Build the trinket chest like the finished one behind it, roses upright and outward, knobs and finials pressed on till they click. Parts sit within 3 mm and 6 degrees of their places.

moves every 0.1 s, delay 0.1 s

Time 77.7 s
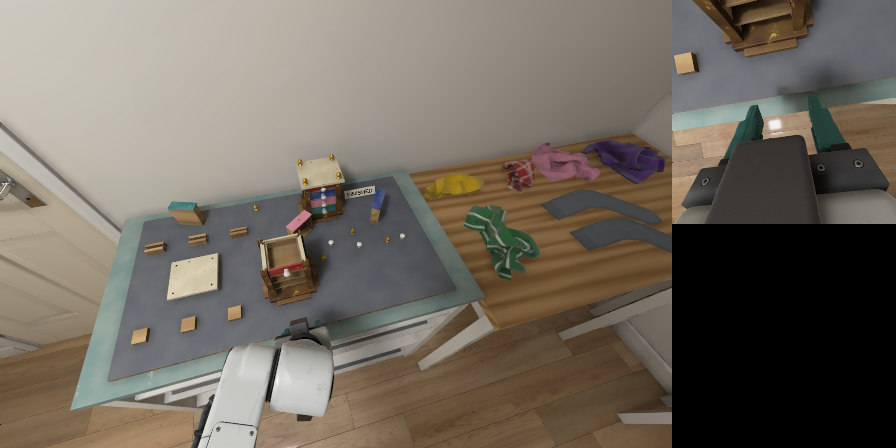C553 R482648289487587548597500526056e478568184

B527457499
B531452499
B533448498
B533447498
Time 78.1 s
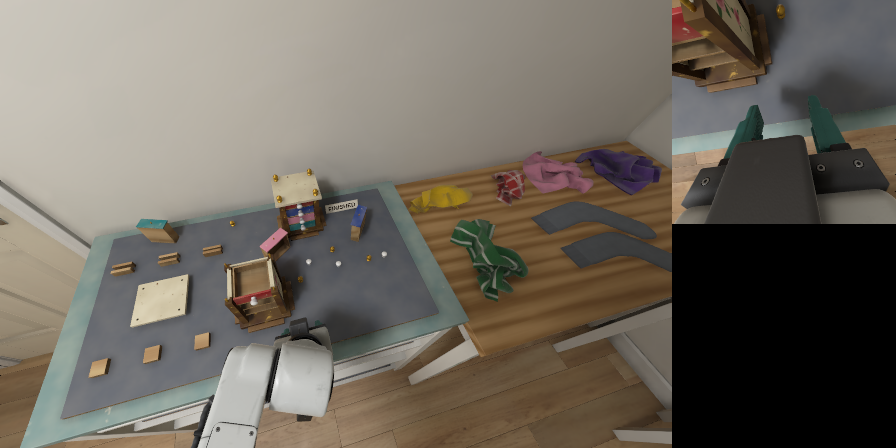C553 R482648289487587548597500526056e475568181

B531450499
B528454499
B525461499
B520469499
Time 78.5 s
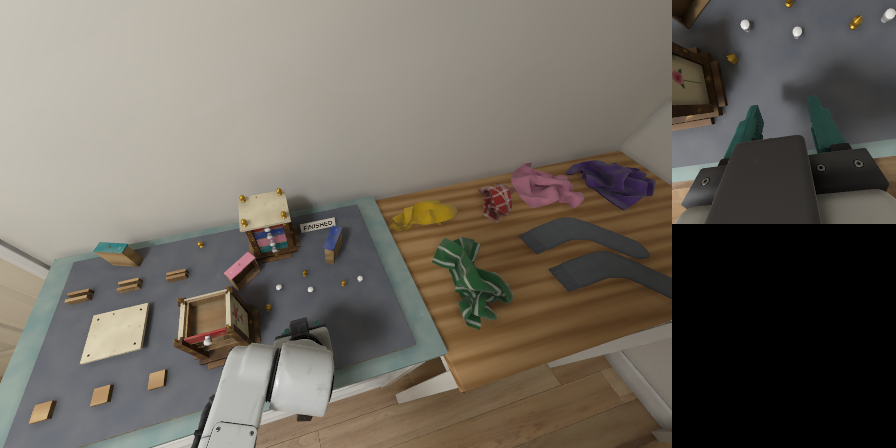C553 R482648289487587548597500526056e476568182

B513480499
B506491500
hold
hold
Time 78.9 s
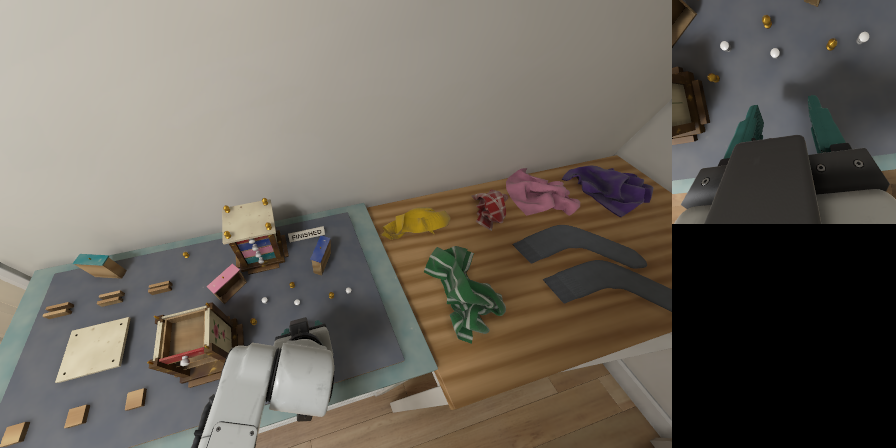C553 R482648289487587548597500526056e478568184

hold
R507502508496507502470
R514503517490514505500
R522505528485523507500
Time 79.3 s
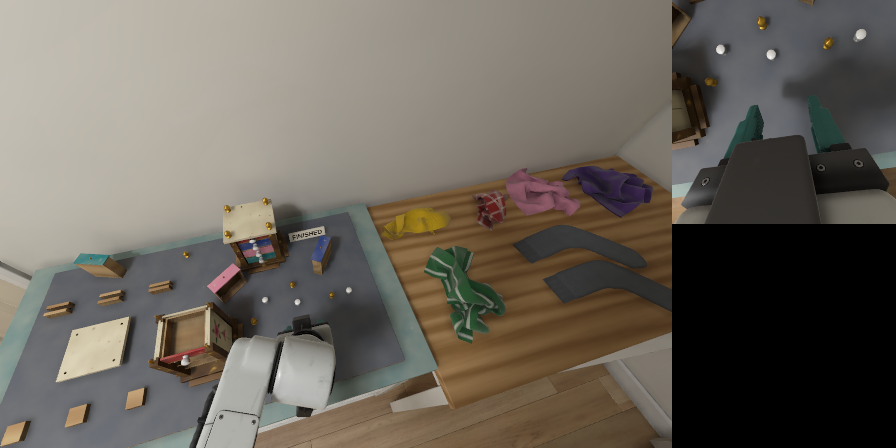C553 R484649292489588545598503519056e476568186

R528505535482530508500
R534506540480534507500
R536507540479536505500
R535510537481535503500
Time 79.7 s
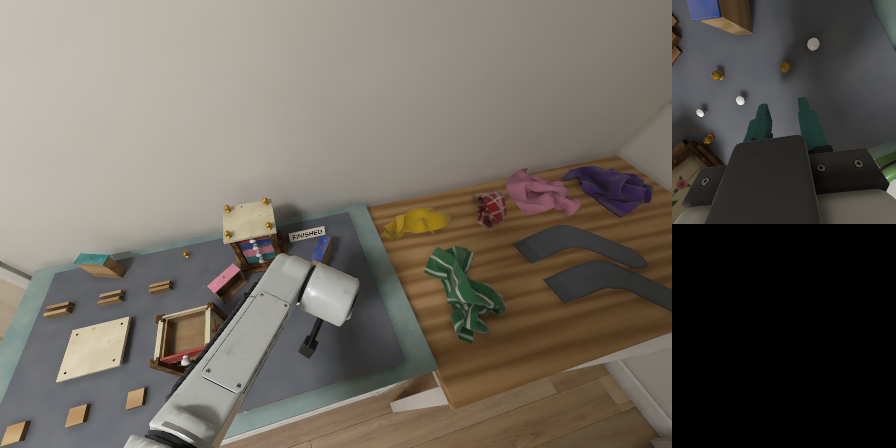C553 R498652309495598520593512466026e468559229

R532512533484532501500
R523514523487526499500
R514514513491519498500
R506509505496510499500
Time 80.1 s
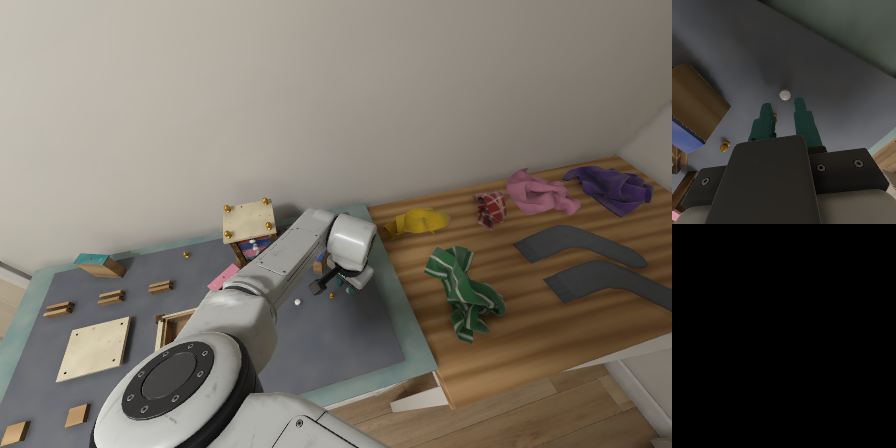C553 R508658319500600501573501432026e475561253

R502503501499503500500
hold
hold
R500507500
R500514500
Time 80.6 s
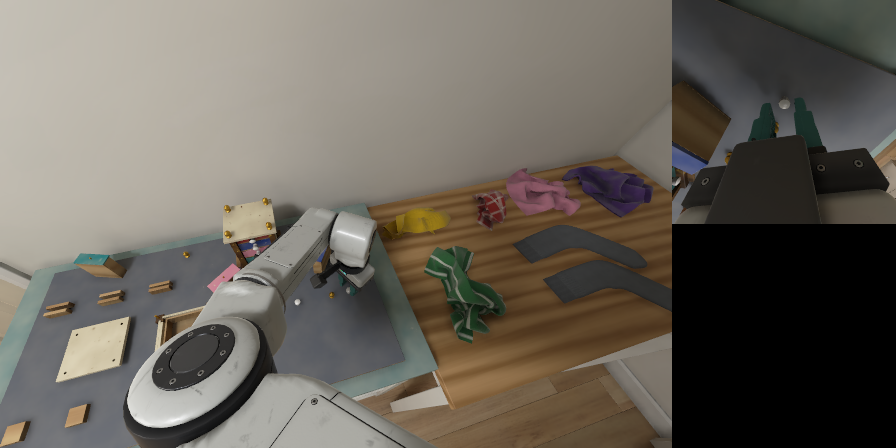C553 R508658319500600500571500430026e476561254

R500515499
R500511499500500500474
Re501500502
hold
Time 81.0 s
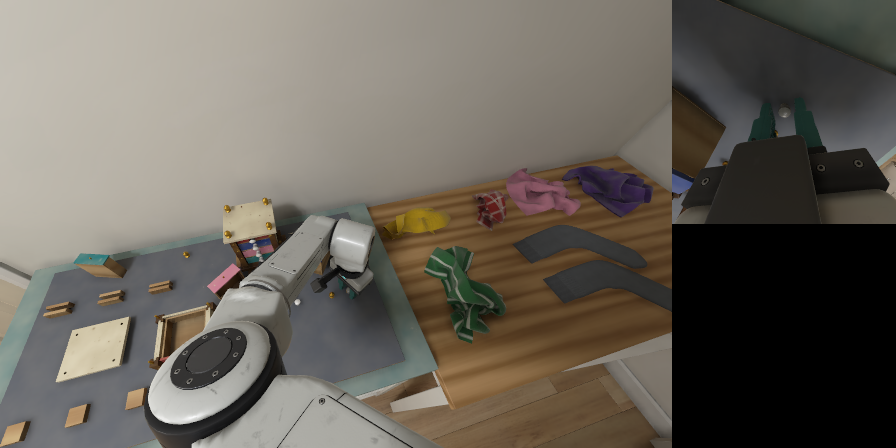C553 R508664319500600500571500430026e478565254

R500500500
hold
hold
hold
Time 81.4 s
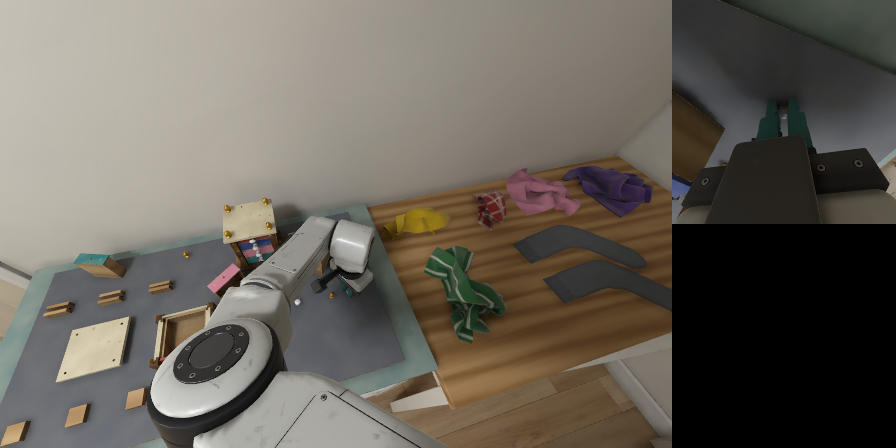C553 R508664319500600500571500430013e478564255

hold
R500490500500502500500
R499478501500507500500
R493468506500516500500
R487464512500527500500
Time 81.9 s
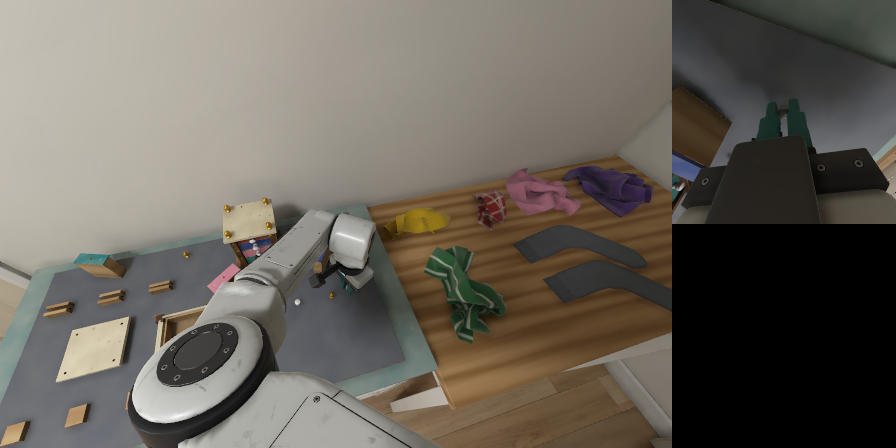C553 R508658320500600500566500425013e476562254

R478462522500537500500e495472510
R473463531500543500500e499474515
R470470537500544500500e504482518
R472478537500542500500e509491522
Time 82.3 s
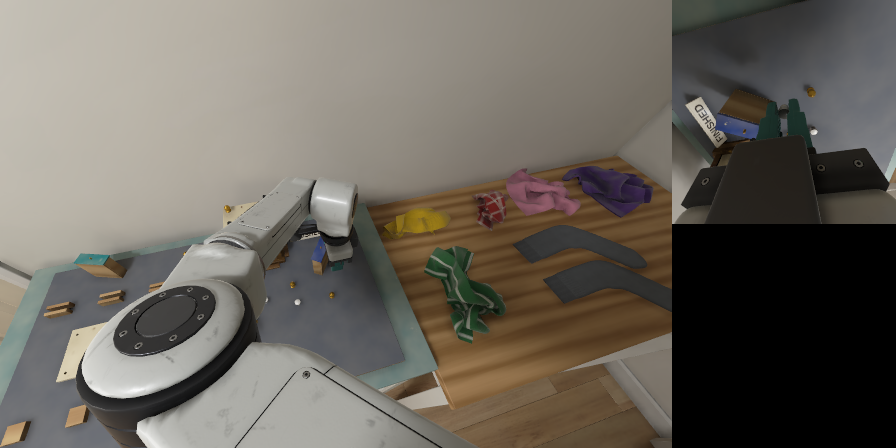C553 R496642332500600500509500400013e475549260

R479489530500535500500e510496518
R486498520501526500500e508501513
R493502509501515500500
R498501503
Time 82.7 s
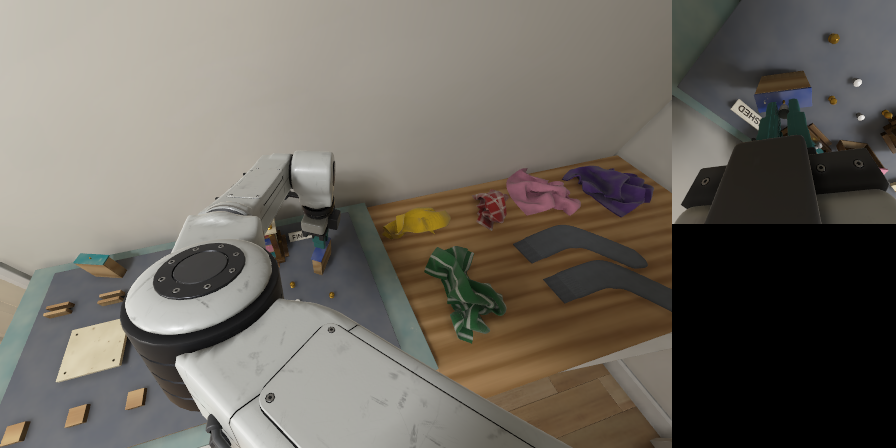C553 R490639341500600500470500405013e478549266

R500500500
hold
hold
hold
R500506499
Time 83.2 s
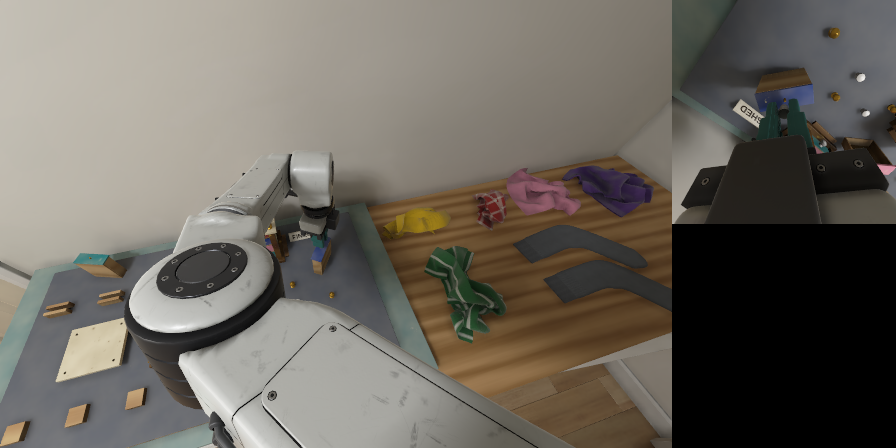C553 R490639341500600500469500405013e478549266

R500511498
R500512499
R501509500
hold
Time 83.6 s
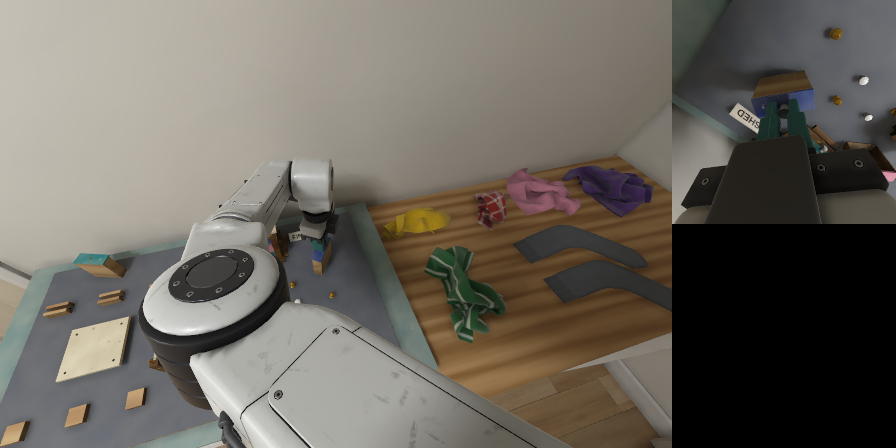C553 R490643341500600500469500405013e479551266

hold
hold
R500504500
R500507500
R500507499
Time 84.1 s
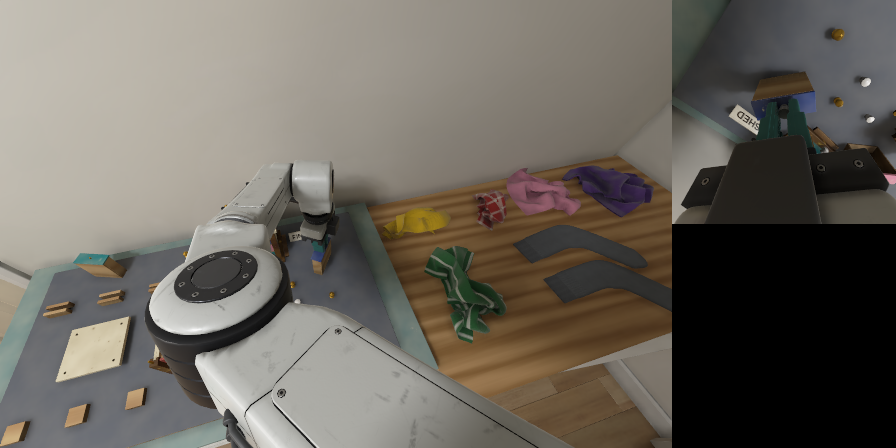C553 R490644341500600500469500405013e479552266

hold
R500506499499500500500
hold
R500506499500500500500
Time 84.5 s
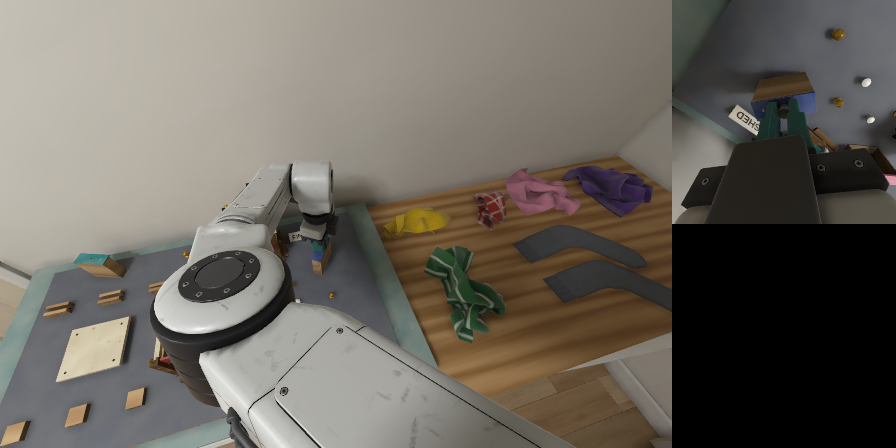C553 R490645341501600500469500405013e480553267

R500505499
R500496499
R500485499500500501500
R500475498504502502500e489482492
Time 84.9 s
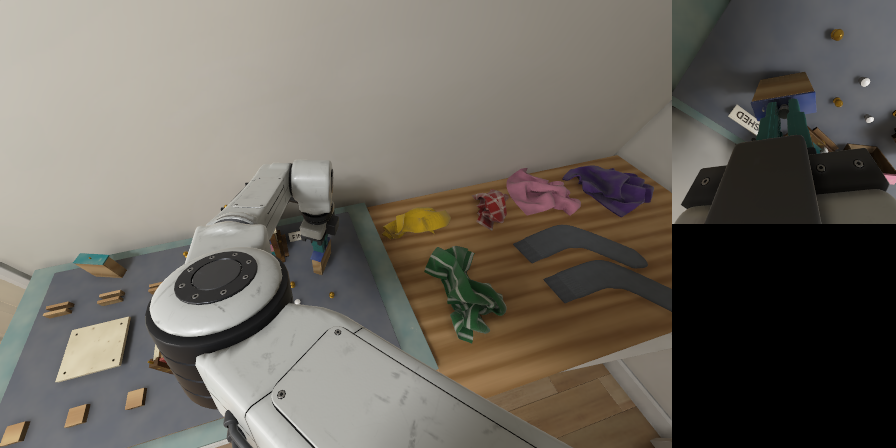C553 R490642341500600500469500405013e479551266

R498472492507505502500e482477479
R492473475511508503500e472476457
R486475459514510505500e467479435
R482479447515510506500e471493420
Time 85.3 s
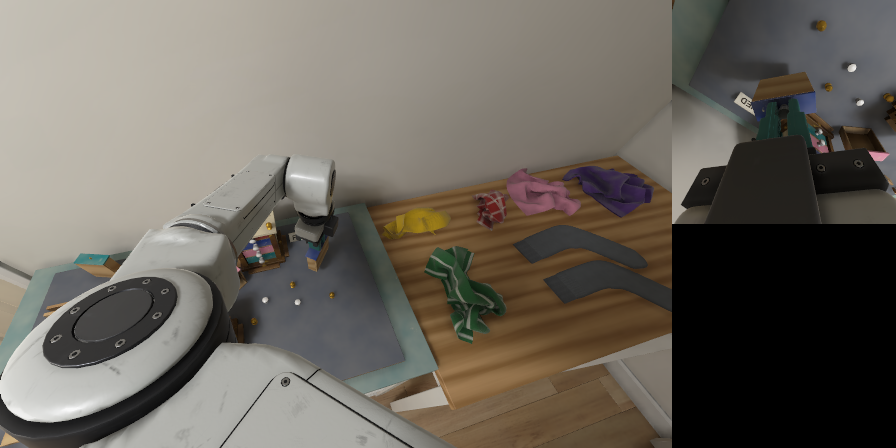C553 R487632334496599513461510409013e472544256

R481484443514509505500e480506410
R480488443514509506500e490510407
R480491442514509507500
R480494441513509507500
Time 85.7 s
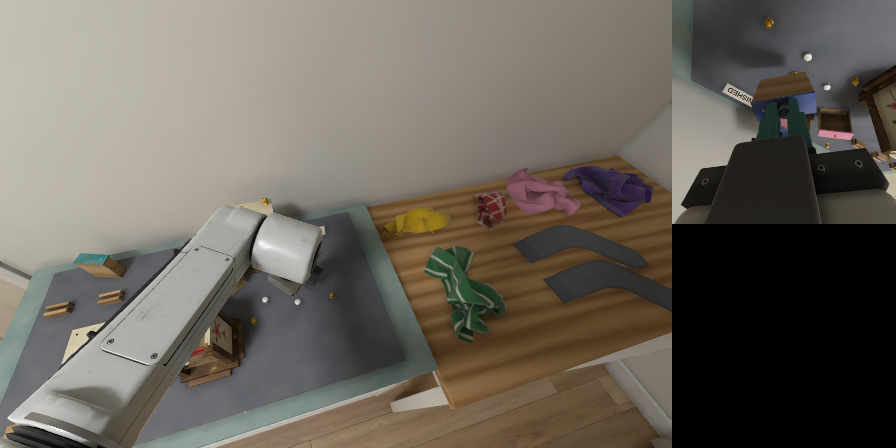C553 R479625310490593535447525419013e463543219

R479496441513509508500
R479498441513508508500
R480499440513508509500
R480501440513508510500
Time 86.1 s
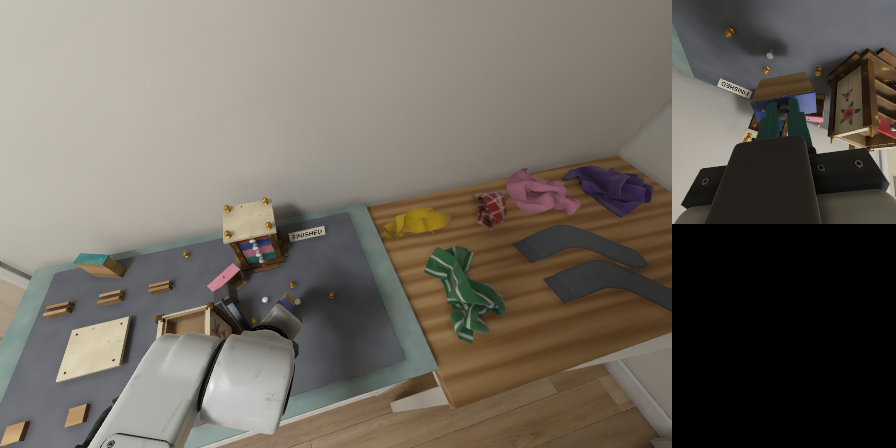C553 R470624285485583554434533432013e469541183

R480502441514507510500
R479504442514507511500
R478505442515508512500
R478507442516508514500
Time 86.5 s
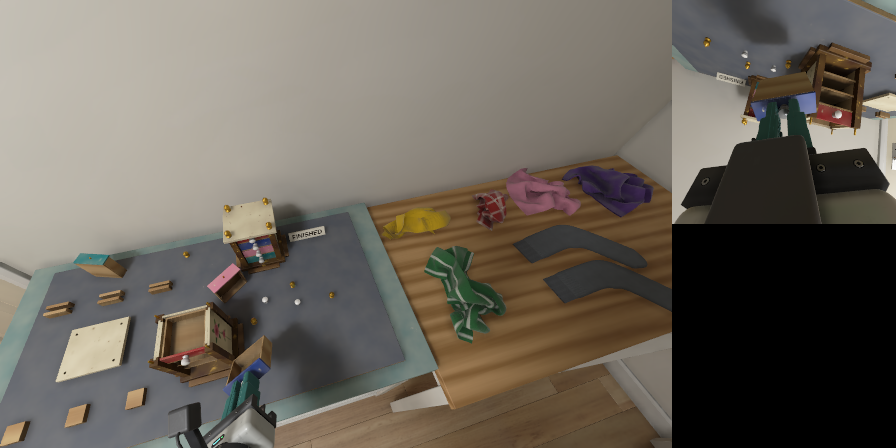C553 R462625260480567571422533447013e481530160

R478509444517507516500e528514469
R476513447520507519500e537543466
R474517455522507521500e541567473
R471521482523506523500
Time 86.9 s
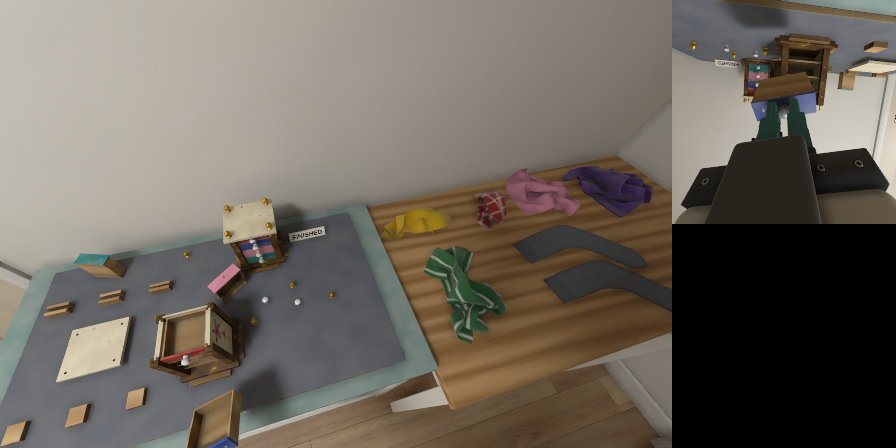C553 R450631234475535590408521467013e496542146

R469523510522504524500
R474519530517502519500
R480511539511500512500
R486503536506500506500
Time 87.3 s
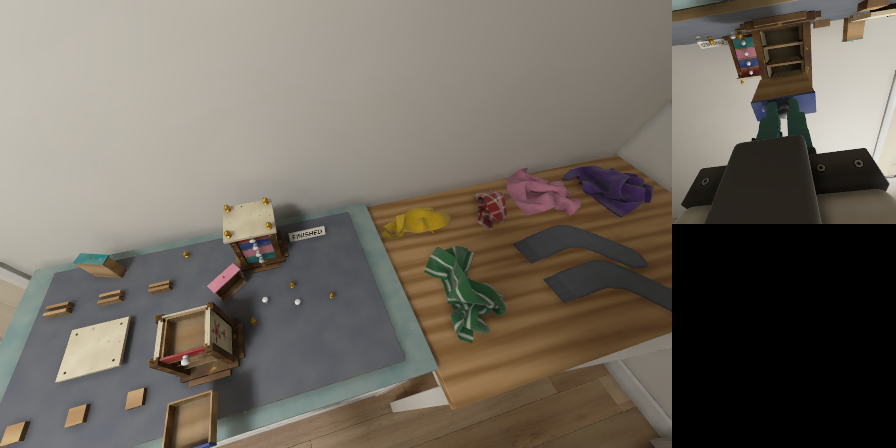C553 R439639242474504596404502474013e499572157

R491501526503500503500
R495499514
hold
hold
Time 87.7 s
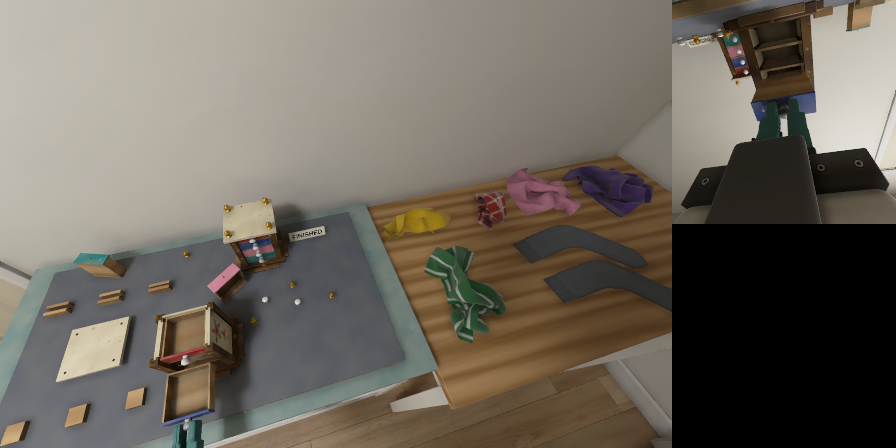C553 R437640249474501597403500474013e498576162

hold
R499501505501500500500
R498502509
R498502511e495503509
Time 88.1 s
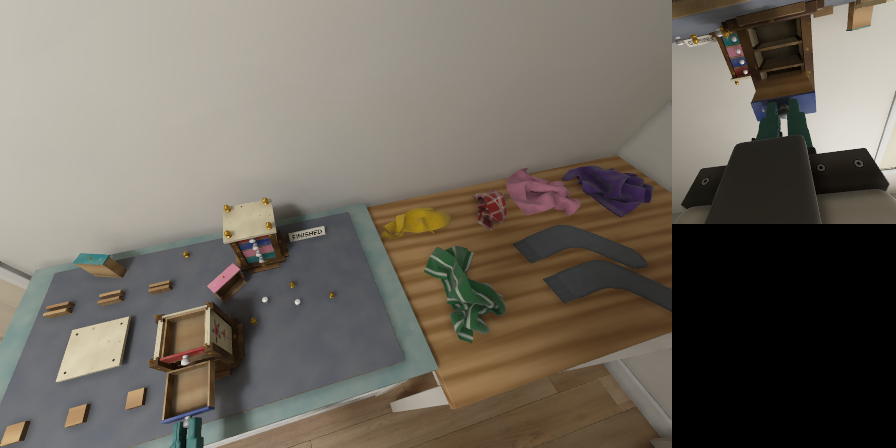C553 R436640251474500597403501474013e497576162

R497503511e496502508
R497504512e496504509
R497504511500499500500e496505508
R498502506
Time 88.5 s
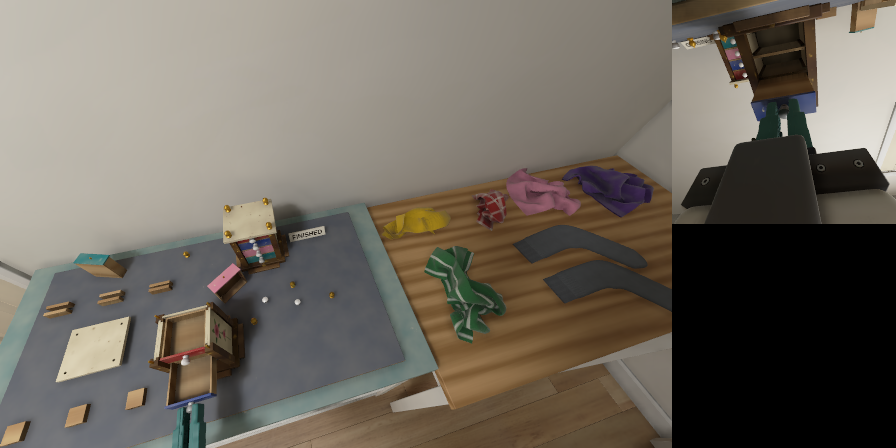C553 R435641256474500597403501474013e495578166

hold
hold
hold
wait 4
R498500511
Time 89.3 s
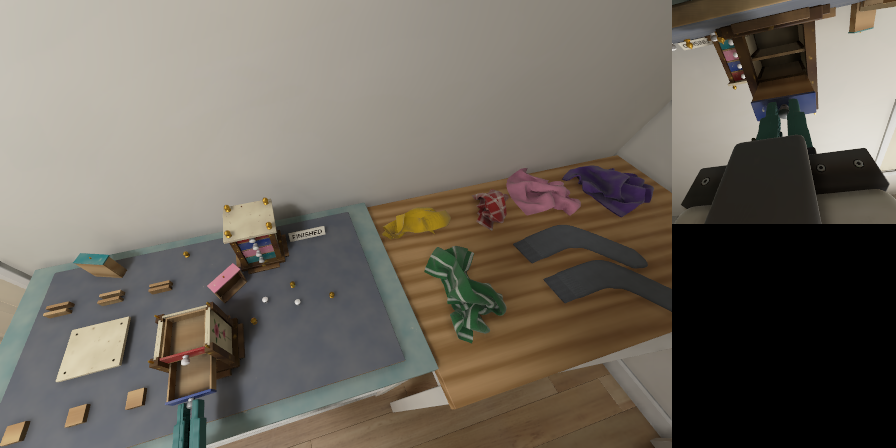C553 R435642257473500596404501473013e495579167

R495499522
R492500530
R491500531
R493500527
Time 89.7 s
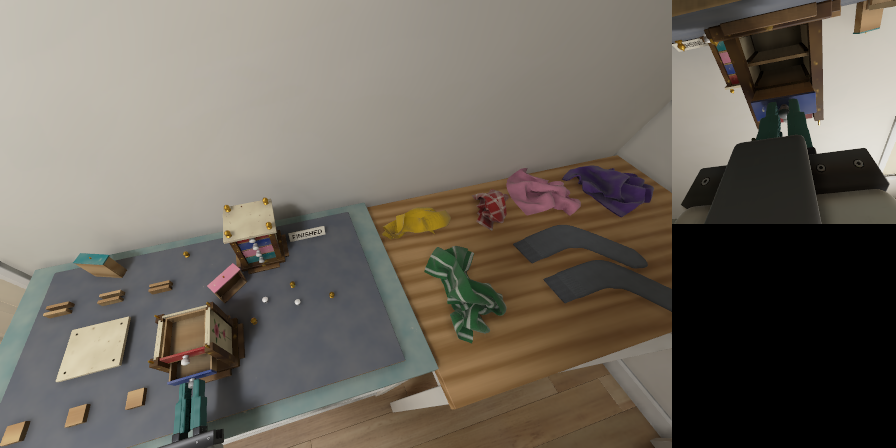C553 R432642266473500596404501473013e493580172

R495500519500500500512
R498500509
hold
hold
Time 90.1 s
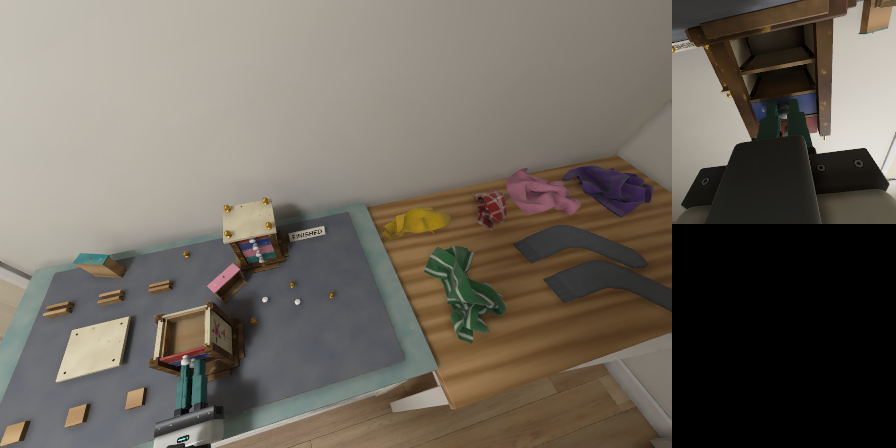C553 R431642273474500596404501474016e490582178

R499500500
hold
hold
hold
R504499488e502496492
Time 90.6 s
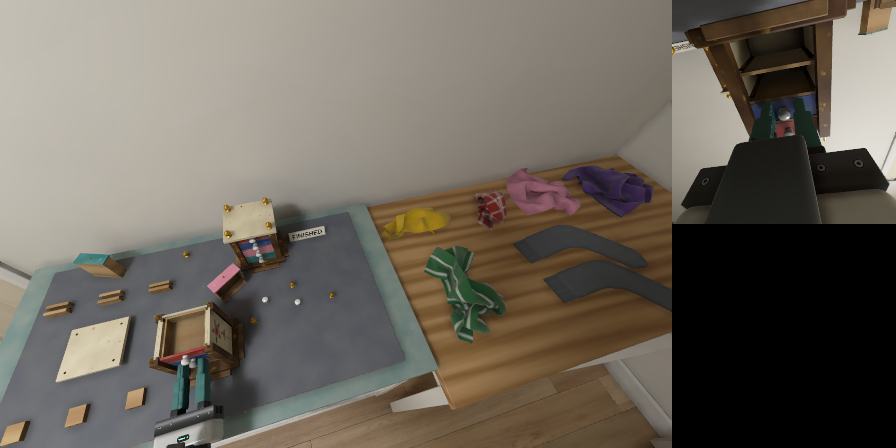C553 R430642273473500596404501473025e490582178

R507499477499500499500e505492483
R510499475495500493500e503482475
R514500483491499484500e496471473
R522501494486497474500e488456475
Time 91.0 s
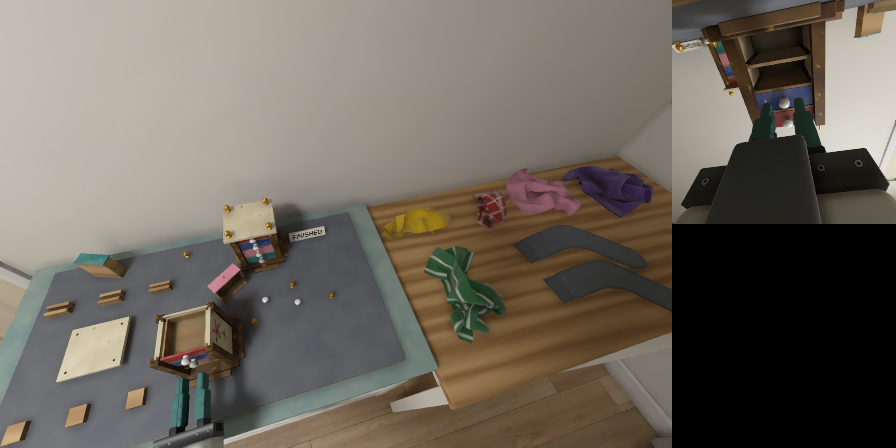C553 R434642265473506596404506473025e491575168

R531504506481494467500e479447485
R536506518478491464500
R538507527477488464500
R537508534477484466500
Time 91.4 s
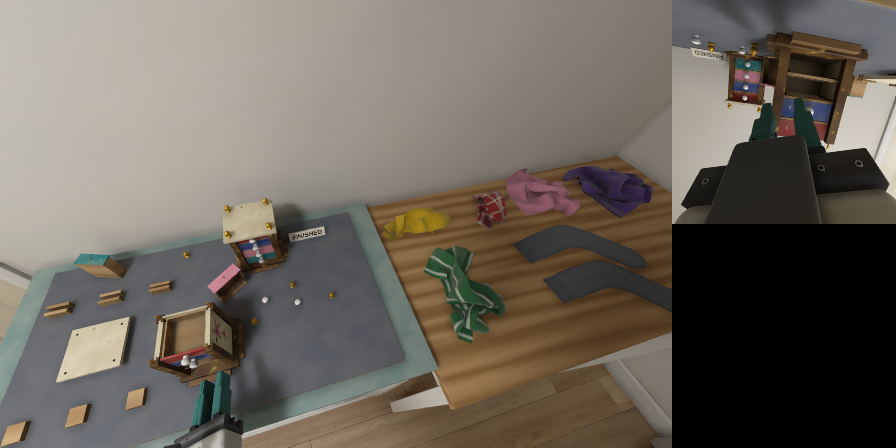C553 R447644269476545586420541456025e480554168

R536510538476481468500
R534511541476479471500e480508545
R532511542476478474500
R529513543475476477500
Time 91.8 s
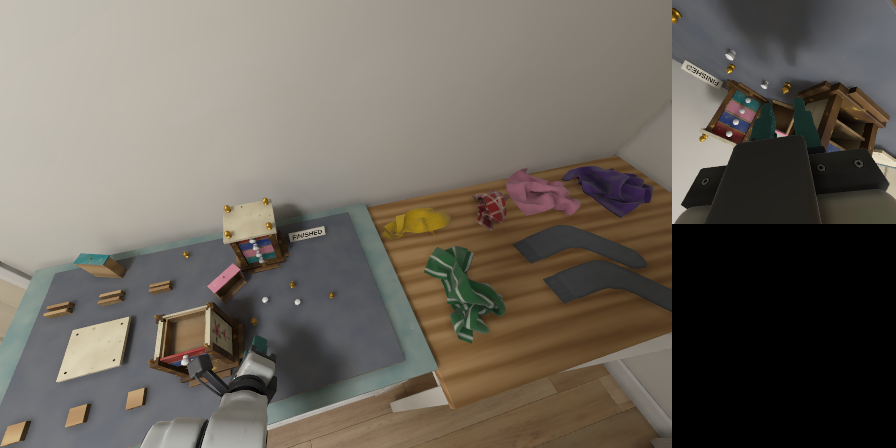C553 R460647284482576562454550426025e472552181

R526514544474474480500
R523515542474473483500
R520516537475473487500
R514515528479478491500
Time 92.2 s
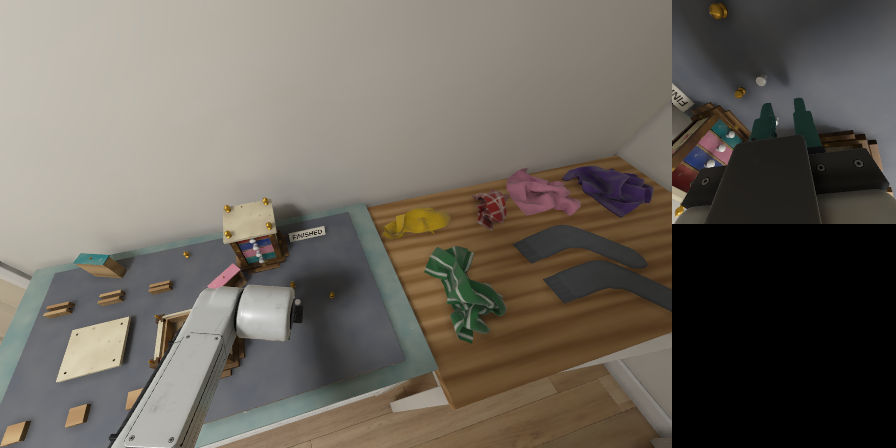C553 R471653302493597525499525403025e468561213

R509513519484483494500
R503507509491490497500
hold
hold
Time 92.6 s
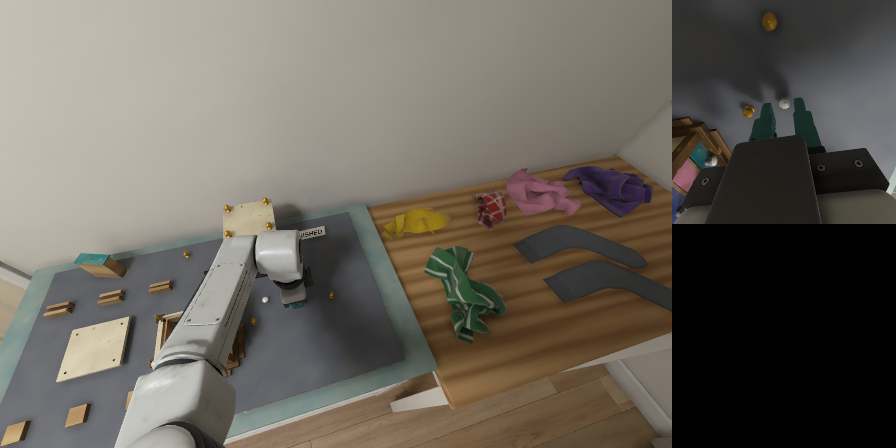C553 R476659311500600500527500404025e472565236

hold
hold
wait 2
R499500500
hold
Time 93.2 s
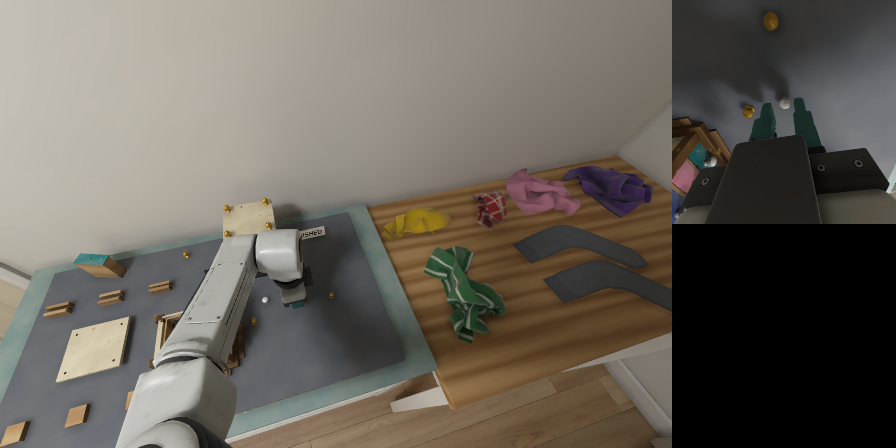C553 R475658311500600500526500404025e472565236

hold
hold
R500507499
R500515499
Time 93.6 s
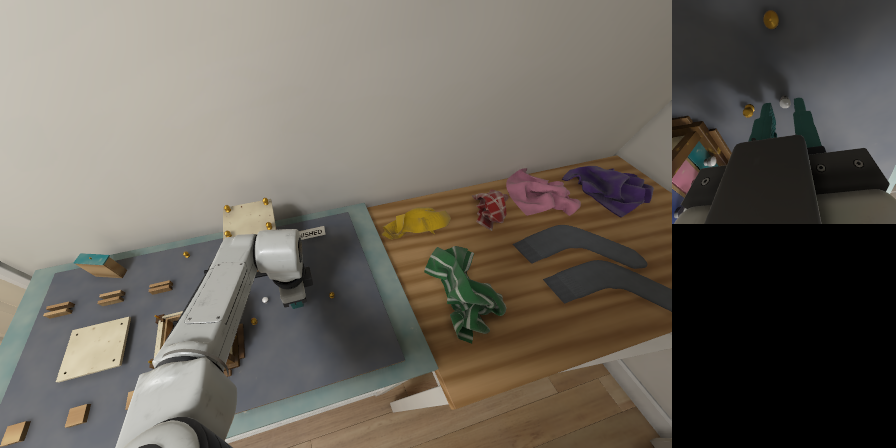C553 R475659311500600500526500404025e472565236

R500515499
R500511500499500500475
R500505500
R501501500500500500500
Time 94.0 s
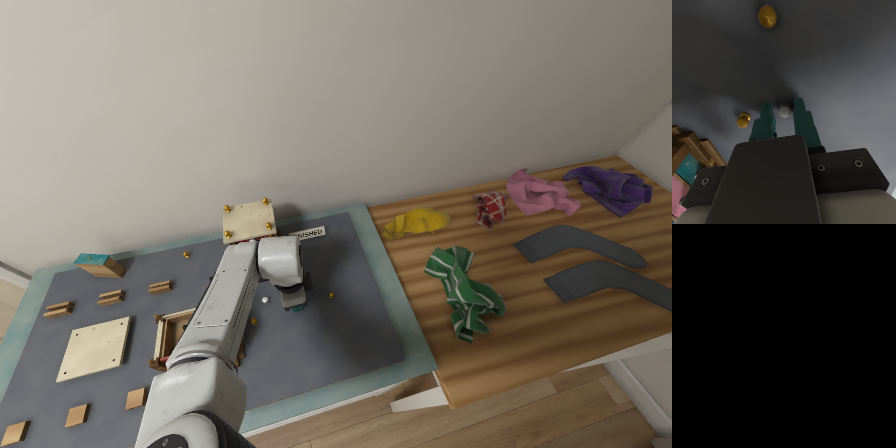C553 R475665311500600499526499404025e473569237

hold
hold
R500500500
hold
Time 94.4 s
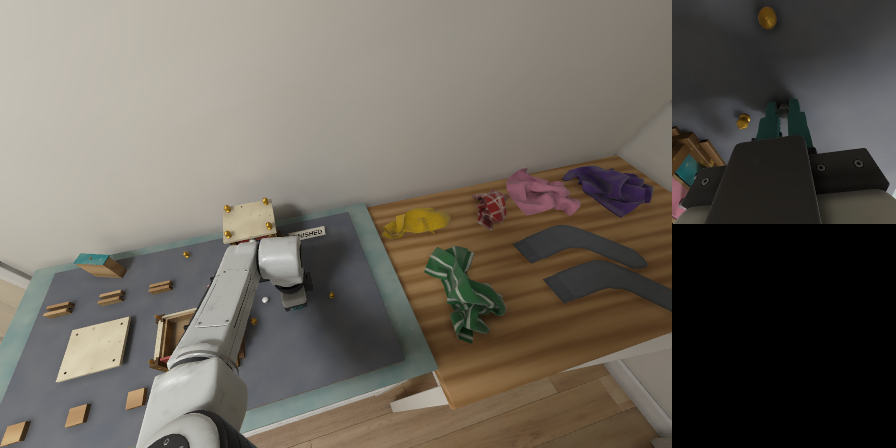C553 R475664311500600500526500404013e474569237

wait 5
R501500500
hold
hold
R501486500e494489499
R501469500
R499452500
R500445500
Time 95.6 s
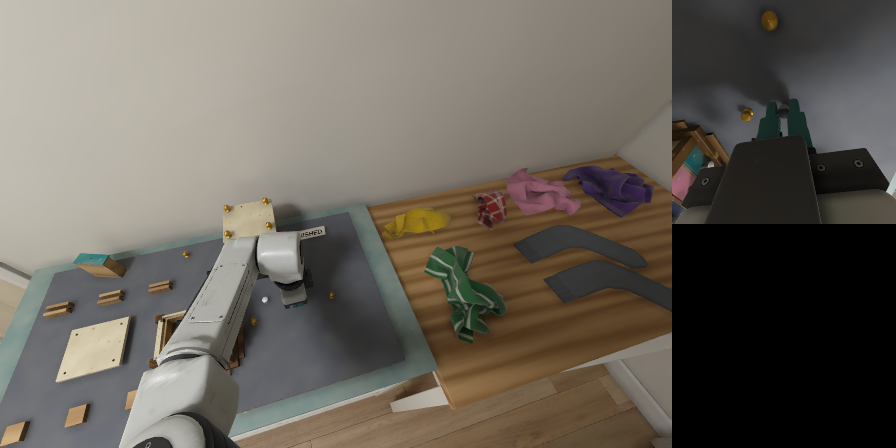C553 R475658311500600500526500404013e471564236

R500450500e489472493
R500463500e492477496
R500480500
hold
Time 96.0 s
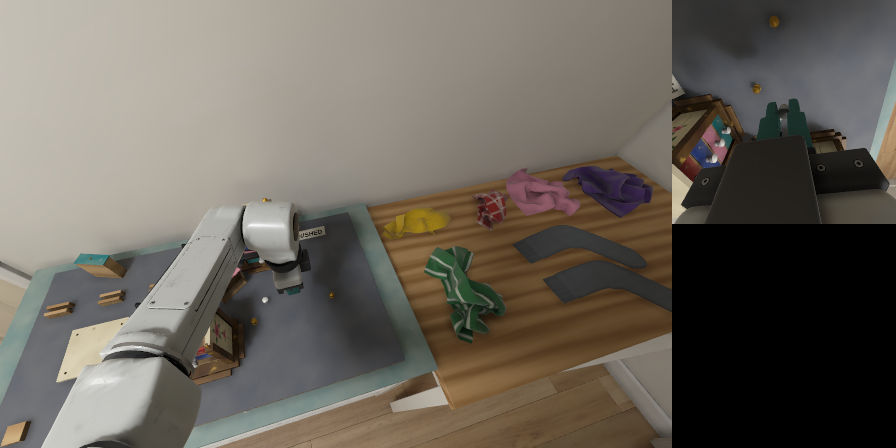C553 R475638311500600500526500404013e467554233

hold
R500500500
hold
B502505500
B504512500
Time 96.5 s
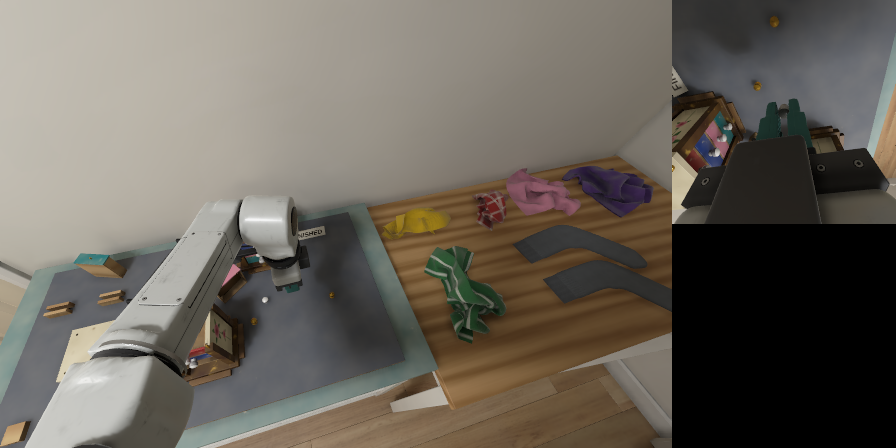C553 R475637311500600500526500404013e466553233

B507521500
B510530501
B512538501
B514544501
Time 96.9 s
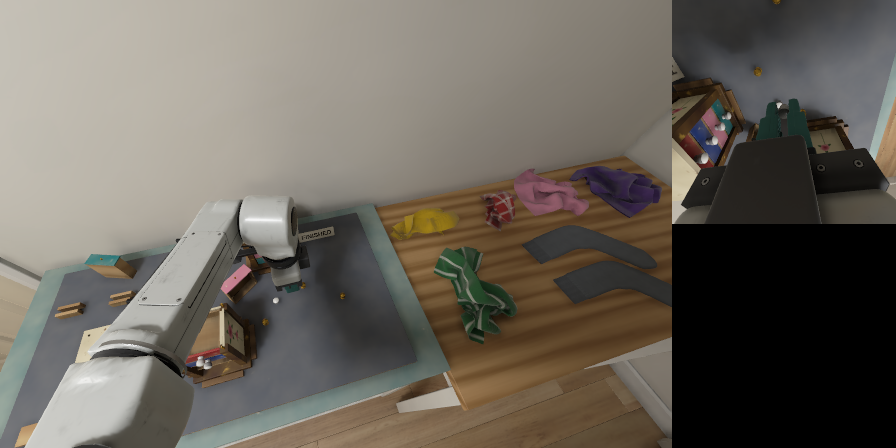C553 R475637311500600500526500404013e464553233

B517550501
B519556501
B520560501
B520563501
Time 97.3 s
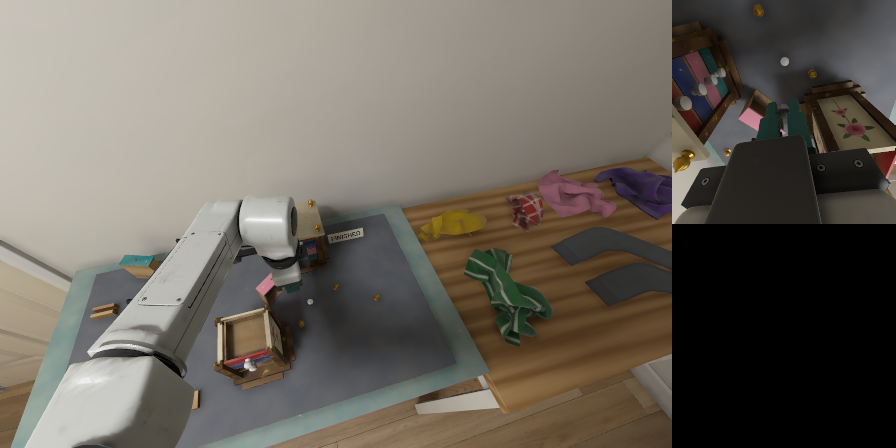C553 R475637311500600500526500404013e463553233

B521564501
B521565501
B521564501
B520562501
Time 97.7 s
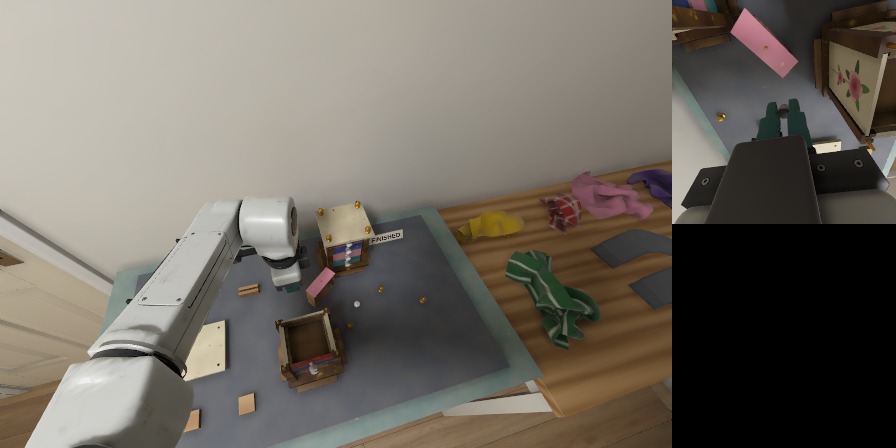C553 R475637311500600500526500404013e466553233

B519558501
B518554501
B516548501
B513542501
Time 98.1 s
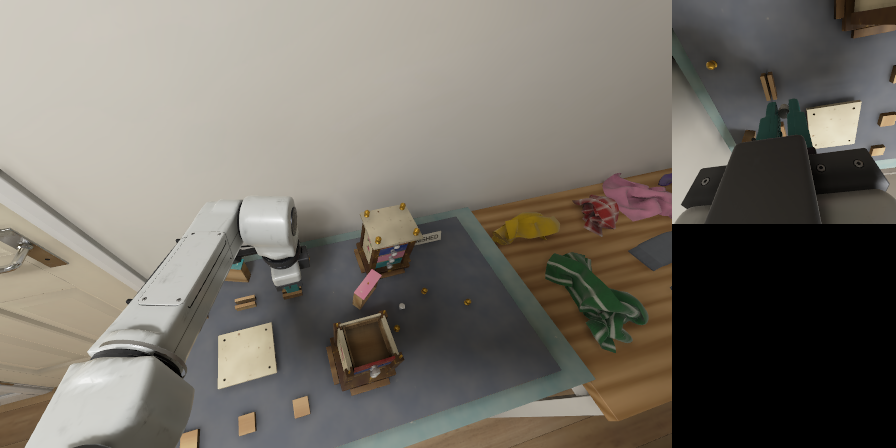C553 R475637311500600500526500404013e466553233

B511534501
B509526500
B506518500
B503509500
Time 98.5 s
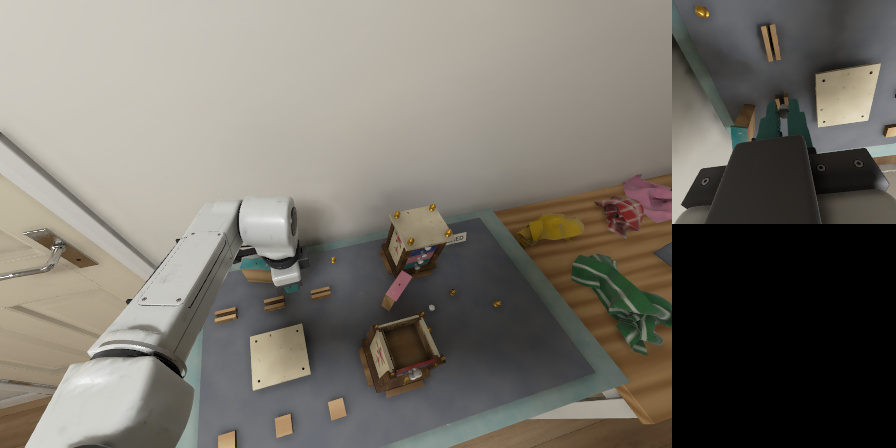C553 R475637311500600500526500404013e466553233

hold
hold
hold
hold
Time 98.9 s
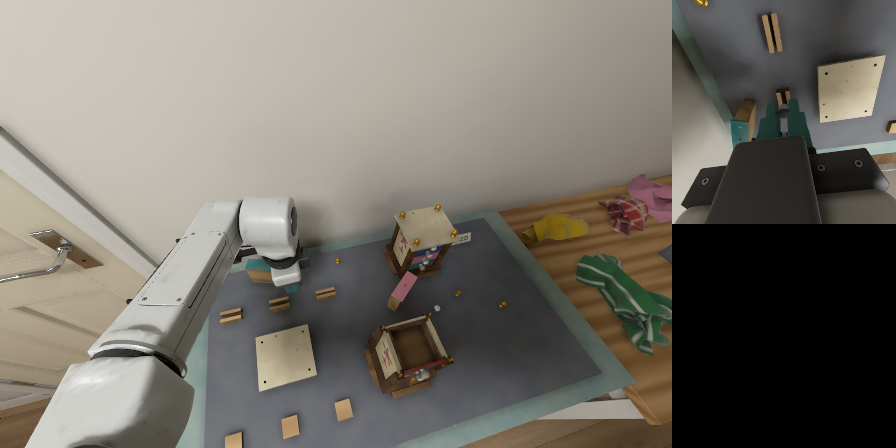C553 R475637311500600500526500404013e466553233

hold
R493500506500491500500
R484501513500480500500
R476502519500469500500
